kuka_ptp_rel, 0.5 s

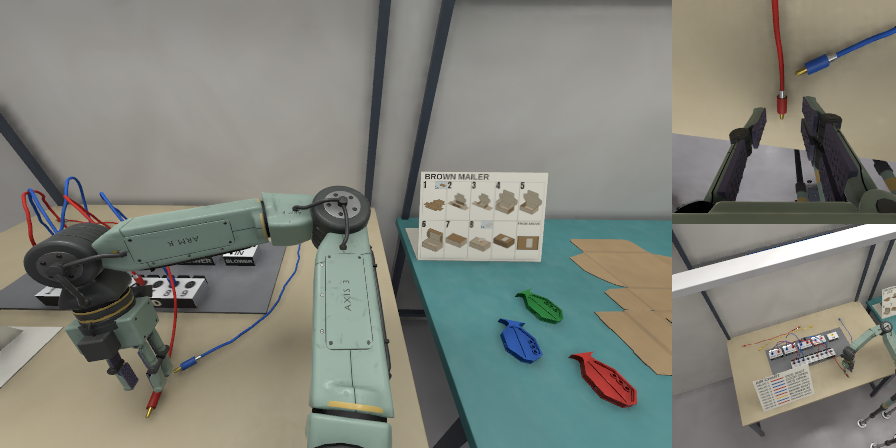R joints 4 106 -82 115 -60 88 100, 418 342 66, -20 -5 -98, 21 -98 1, 40. Torso joints 619. Base. Camera 244 3 517, 82 2 -57, 3 -100 0

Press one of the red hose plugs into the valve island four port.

PTP_REL {A1 -0.22, A2 -0.58, A3 -1.27, A4 0.42, A5 -1.13, A6 -0.93, A7 0.15}
GRIP(22.8)
